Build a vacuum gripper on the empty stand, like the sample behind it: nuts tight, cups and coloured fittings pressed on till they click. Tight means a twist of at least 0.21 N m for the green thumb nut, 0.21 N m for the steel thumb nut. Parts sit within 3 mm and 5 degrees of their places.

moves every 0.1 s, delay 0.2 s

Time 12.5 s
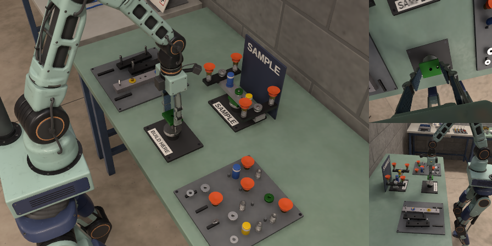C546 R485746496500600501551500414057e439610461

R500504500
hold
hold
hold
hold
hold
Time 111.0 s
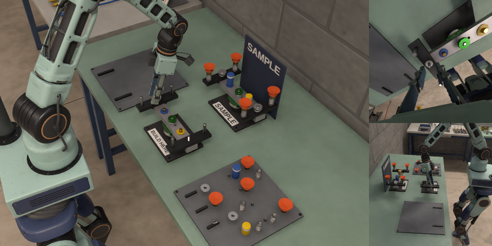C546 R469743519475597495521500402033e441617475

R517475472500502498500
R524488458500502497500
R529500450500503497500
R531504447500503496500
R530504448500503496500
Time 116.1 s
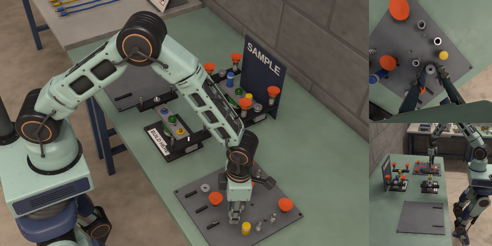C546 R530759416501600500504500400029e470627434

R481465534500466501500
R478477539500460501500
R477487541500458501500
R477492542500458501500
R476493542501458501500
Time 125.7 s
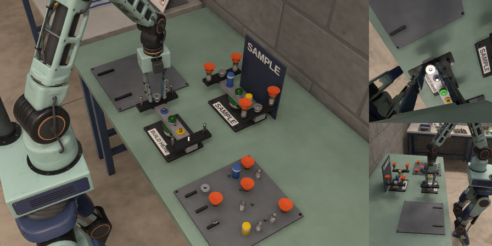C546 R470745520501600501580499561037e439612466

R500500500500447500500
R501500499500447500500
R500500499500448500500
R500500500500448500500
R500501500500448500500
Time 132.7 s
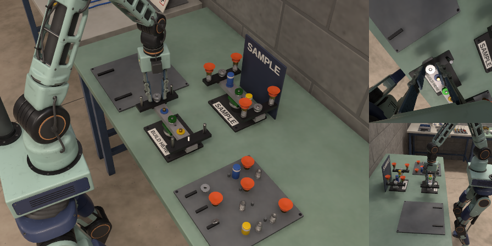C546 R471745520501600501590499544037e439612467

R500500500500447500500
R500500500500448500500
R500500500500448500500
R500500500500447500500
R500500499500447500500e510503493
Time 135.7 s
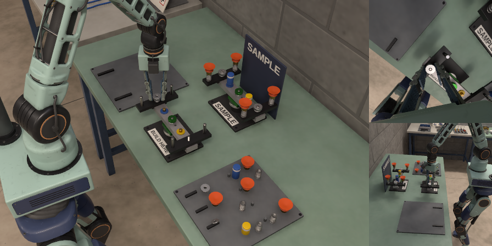C546 R471745519500600501595500468029e435611469

R500500500500552500500
R500500500500552500500
R500500500500553500500e487500509
R500499500500553500500
R500499500500553500500
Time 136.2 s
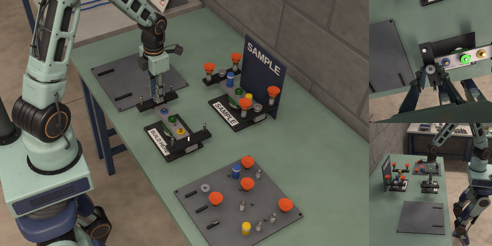C546 R471745519500600501534501406029e430612474

R500499500500552500500
R500499500500553500500
R500499500500552500500
R499499500500552500500
R499499500499552500500
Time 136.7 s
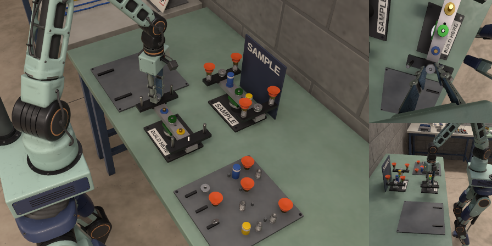C546 R471745519500600501431501428029e424612478

R499499500499552500500
R499499500500549500500
R499499500500530500500
hold
hold
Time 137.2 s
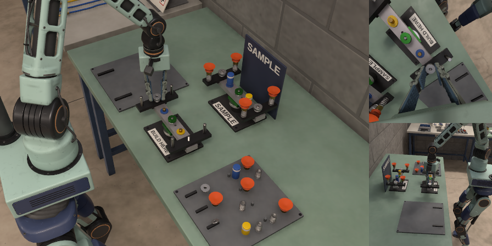C546 R471745519500600501400500496029e419614483

hold
R499499500500500500510
R499499500500500500508
hold
hold
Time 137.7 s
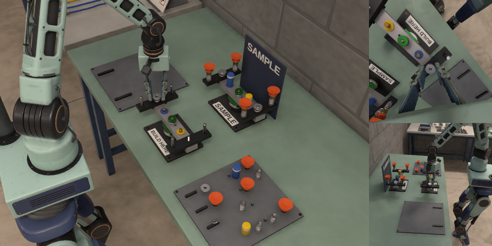C546 R470745519500600501400500497039e418614483

R501500500500487500500
R500500500500466500500
R500500500500453500500
R501500500500448500500
R501500500500447500500
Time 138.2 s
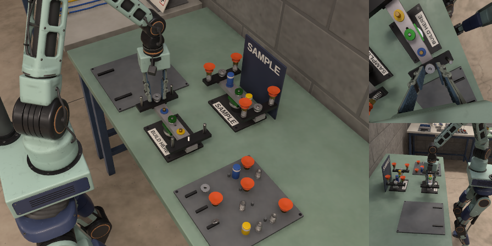C546 R470745519500600501411501455037e421613480

R500500500500447500500
R500500500500448500500
R500500500500448500500
R500500500500448500500
R500500499500447500500
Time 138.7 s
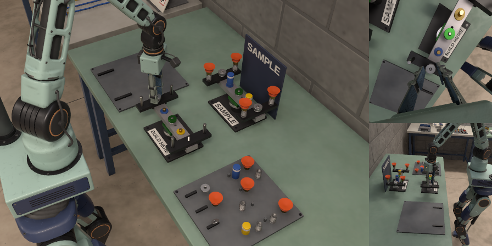C546 R471745520500600501490501400037e427612475

R500500499500448500500
R500500500500448500500
R500500500500448500500
R500500500500448500500
R500500500500447500500e507500495
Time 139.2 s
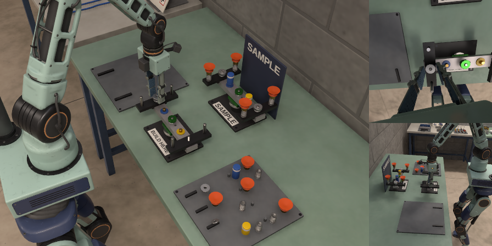C546 R471745519501600501579500439037e433611471

R500500500500448500500
R500500500500447500500
R500500500500447500500
R500500500500447500500
R500500500500448500500
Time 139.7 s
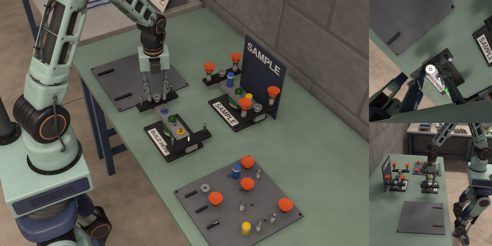C546 R470745519500600501594499535037e438611467

R500500500500448500500
R500500500500447500500
R500500500500448500500
R500500500500447500500
R501500500500448500500
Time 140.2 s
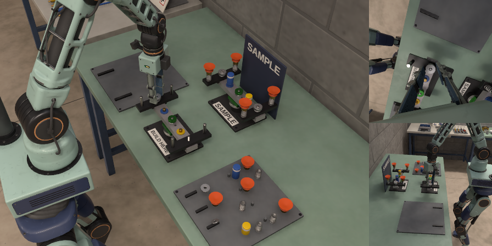C546 R470745520500600501511499599037e444612462

R501500500500448500500
R500500500500460500500
R500500500500481500500
R500501500500496500500
hold
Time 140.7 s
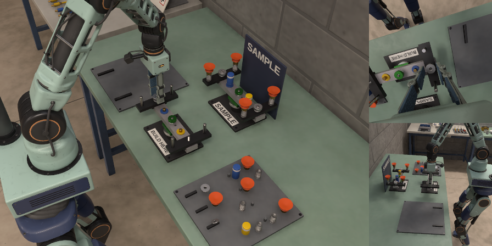C546 R471745520500600501447499585037e449614459

R500500500500500500481
hold
hold
hold
hold
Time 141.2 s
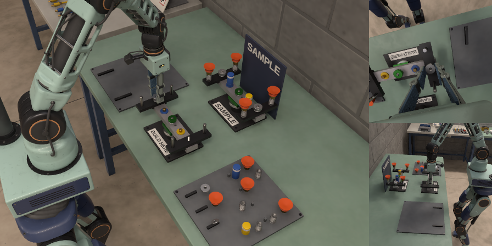C546 R471745520500600501447499584029e449614459

hold
R500500500500513500500
R500500500500534500500
R500500500500548500500
R499500500500552500500
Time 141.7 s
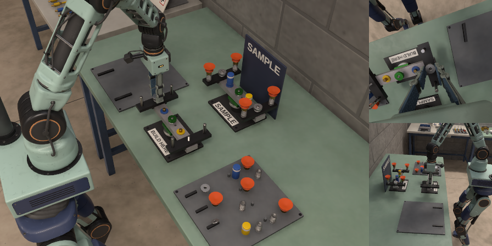C546 R471745520500600501478499598029e448614460

R499500500500552500500
R499500500500553500500
R499500500500553500500
R499500500500552500500
R499500500500552500500
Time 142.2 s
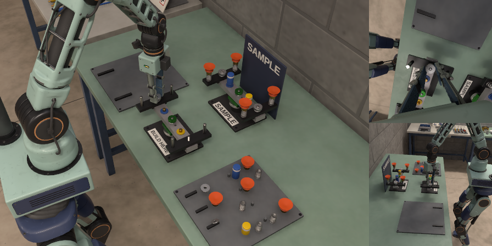C546 R471745519500600501563499578029e441612464

R499499501500553500500
R500499501500554500500e487499510
R500499501500553500500
R500499501500552500500
R500499501500552500500
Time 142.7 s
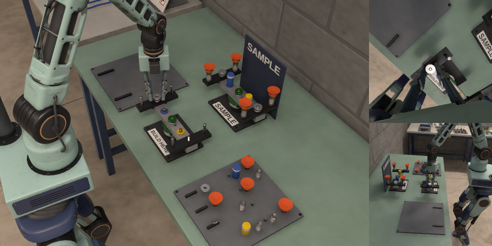C546 R471745519500600501598500478029e435611469

R500499501500552500500
R500499501500552500500
R500499501500552500500
R500499500500552500500
R500499500500552500500
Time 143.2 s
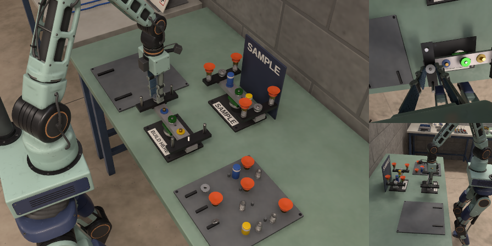C546 R470745519500600501543501410029e430612473

R500499500500552500500
R500499500500553500500
R500499500500553500500
R500499500500553500500
R500499500500552500500
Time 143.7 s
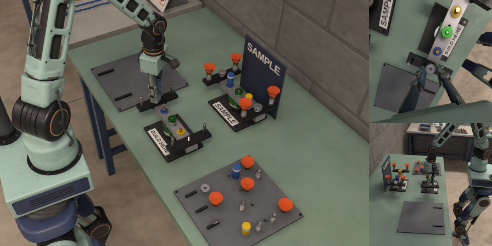C546 R471745520500600501439501421029e425612478

R500499500500553500500e485503511
R500499500499553500500
R499498500499540500500
R499498500500519500500
hold
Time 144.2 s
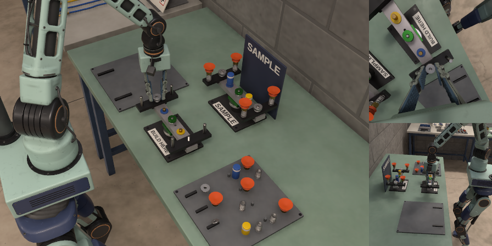C546 R471745520500600501400500493029e418614483

R499498500500500500500
hold
hold
R499498500500500500510
R499498500500500500508
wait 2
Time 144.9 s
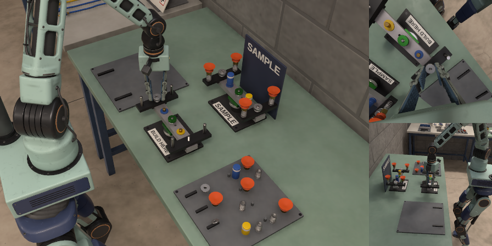C546 R470745520500600501400500497035e418614483

R500501500500488500500
R500501499500467500500
R501500499500453500500
R501500500500449500500
R500500500500449500500
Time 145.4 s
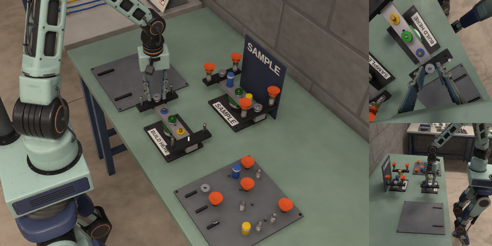C546 R470745519500600501407501464037e421613481

R500500500500450500500
R500500500500450500500
R500500500500448500500
R500500500500448500500
R500500500500449500500
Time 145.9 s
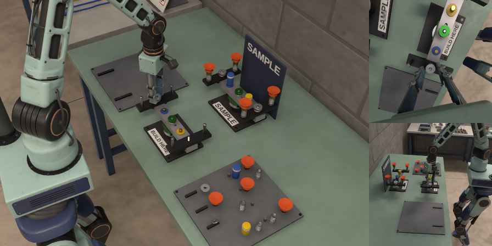C546 R471745520500600501477501403037e427612476

R500500500500449500500
R500500500500449500500
R500500500500448500500
R500500500500448500500
R500500500500449500500
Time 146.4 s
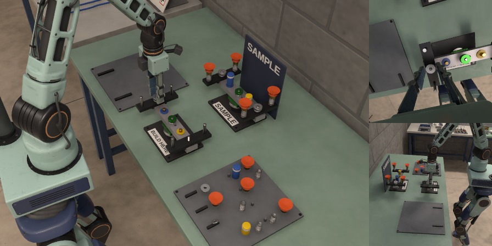C546 R470745520501600501575500434037e432611471

R500500500500450500500
R500500500500450500500
R500500500499449500500
R500500500499449500500
R500500500500449501500
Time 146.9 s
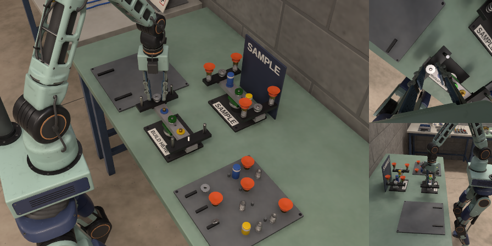C546 R470745520501600501599499517037e437612467

R500500499500450501500
R501500500500449500500
R500500500500448500500
R500500500500450500500e508502493
R500500500500461500500
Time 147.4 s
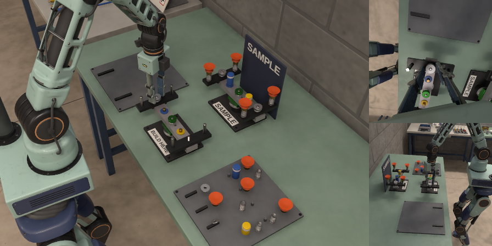C546 R471745520500600501541499591037e444613463

R500500500500481500500
hold
hold
R500500500500500500481
hold
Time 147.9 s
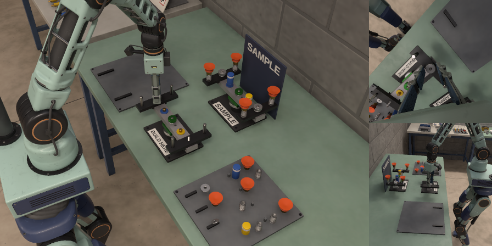C546 R471745519500600501496499600037e445613461

hold
hold
hold
hold
R500500500500512500500
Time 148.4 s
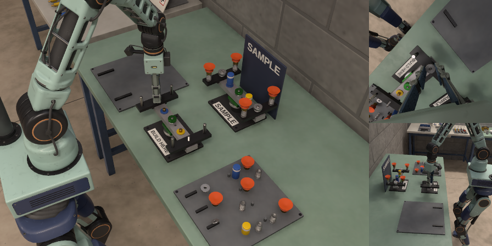C546 R471745520501600501496499600029e445613461

R500500500500534500500
R500500500500548500500
R499500500500552500500
R499500500500553500500
R499500500500552500500
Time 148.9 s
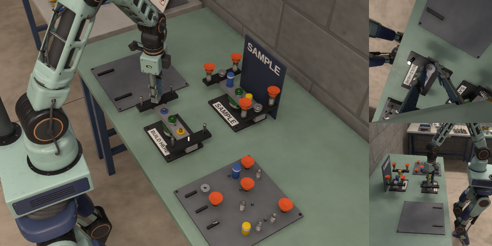C546 R471745519500600501548499588029e441612464

R500500500500551500500
R500500500500551500500
R500500500500552500500
R500500501500552500500
R500500501500553500500
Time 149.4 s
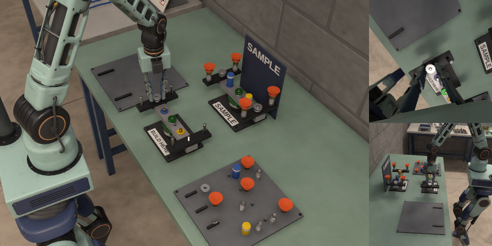C546 R471745519500600501600500508029e436612468

R500500501500552499500
R500500501500553500500
R500500500500552500500
R500500500500551500500e487500510
R500500500500552500500
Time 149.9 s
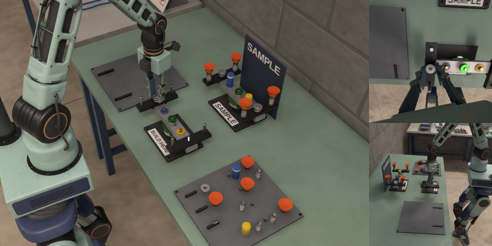C546 R471745519500600501552501414029e431612472

R500499500500553500500
R500499500500551500500
R500499500500552500500
R500499500500552500500
R500499500499552500500
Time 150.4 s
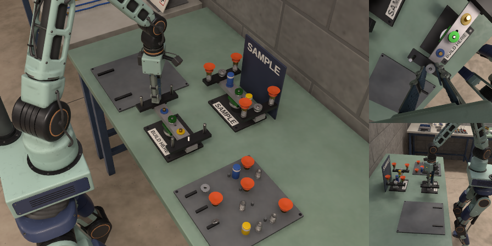C546 R471745519500600501456501410029e425612477

R500499500499553500500
R499499500500552500500
R499499500500552500500
R500499500500541500500
R499499500499519500500
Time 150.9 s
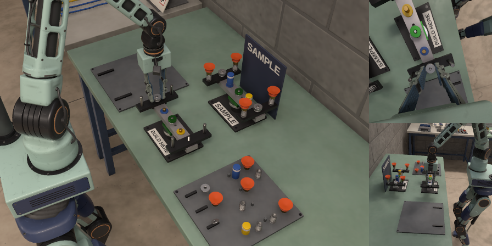C546 R471745520500600501401500488029e419614482

hold
R499499499500502500500
hold
hold
R499499499500501500511
